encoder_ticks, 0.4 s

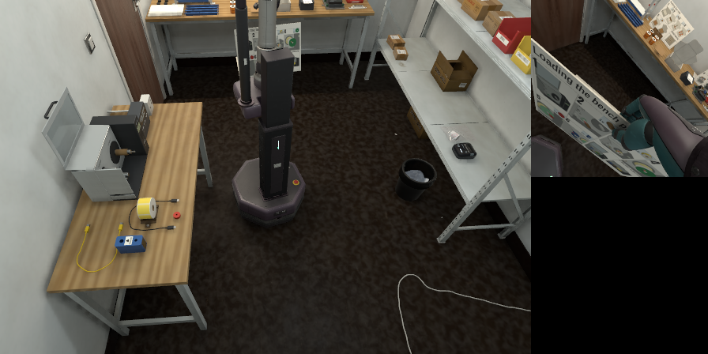R joints 22 12 -3 103 13 45 -30, 474 -150 1123, -26 1 -97, 96 -4 -26, 0, tips 16 41 124, 22 54 125, 3 52 124, -12 51 120, -27 51 108. Torso joints 744. Base. Camera -1392 499 2115, 60 -20 -77, -32 -95 0
2296,2189,2010,3215,2194,2564,1706,0,16,41,124,22,54,125,3,52,124,-12,51,120,-27,51,108,744,0,0,2048

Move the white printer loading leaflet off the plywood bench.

2171,2251,2009,3331,2095,2359,1983,0,18,74,106,19,34,115,5,41,118,-12,49,119,-27,51,108,744,0,0,2048
